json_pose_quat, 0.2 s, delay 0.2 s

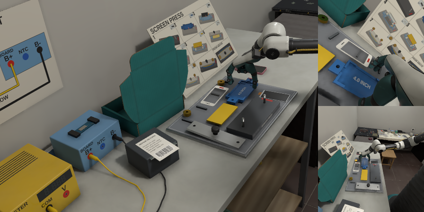R 436 -502 55, 1 0 -100, 95 -30 0, 78, tips 15 1 124, 24 94 126, 6 94 125, -10 40 66, -21 39 59. Base. Camera 280 760 771, 31 -79 -53, -95 -29 -12
{"arm": {"position": [0.436, -0.502, 0.055], "rotation": [0.000, 0.807, 0.591, 0.003], "gripper": 0.078, "thumb": [0.015, 0.001, 0.124], "index": [0.024, 0.094, 0.126], "middle": [0.006, 0.094, 0.125], "ring": [-0.010, 0.040, 0.066], "little": [-0.021, 0.039, 0.059]}, "base": [0.000, 0.000, 0.000]}

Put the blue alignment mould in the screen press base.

{"arm": {"position": [0.435, -0.503, 0.028], "rotation": [0.003, 0.809, 0.588, 0.004], "index": [0.024, 0.093, 0.126], "middle": [0.006, 0.093, 0.125], "little": [-0.021, 0.039, 0.060]}}
